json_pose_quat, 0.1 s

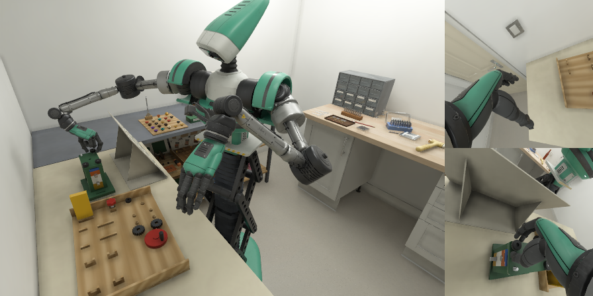R 335 -551 1033, 0 0 -100, -70 71 0, 31, tips 15 23 124, 24 70 126, 6 70 125, -10 40 65, -21 39 59. L 495 226 1234, 0 0 -100, -100 0 0, 96, tips 15 12 123, 21 -106 124, 4 -106 125, -13 -107 122, -28 -104 102. Base. Camera 874 546 1631, -73 -48 -48, -55 83 2
{"right": {"position": [0.335, -0.551, 1.033], "rotation": [0.000, 0.378, -0.926, 0.001], "gripper": 0.031, "thumb": [0.015, 0.023, 0.124], "index": [0.024, 0.070, 0.126], "middle": [0.006, 0.070, 0.125], "ring": [-0.010, 0.040, 0.065], "little": [-0.021, 0.039, 0.059]}, "left": {"position": [0.495, 0.226, 1.234], "rotation": [0.001, 0.707, -0.707, -0.001], "gripper": 0.096, "thumb": [0.015, 0.012, 0.123], "index": [0.021, -0.106, 0.124], "middle": [0.004, -0.106, 0.125], "ring": [-0.013, -0.107, 0.122], "little": [-0.028, -0.104, 0.102]}, "base": [0.000, 0.000, 0.000]}

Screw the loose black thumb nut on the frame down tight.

{"right": {"position": [0.332, -0.550, 1.032], "rotation": [0.001, 0.376, -0.927, 0.001], "thumb": [0.015, 0.024, 0.124], "index": [0.024, 0.070, 0.125], "middle": [0.006, 0.070, 0.126], "ring": [-0.010, 0.040, 0.066]}}
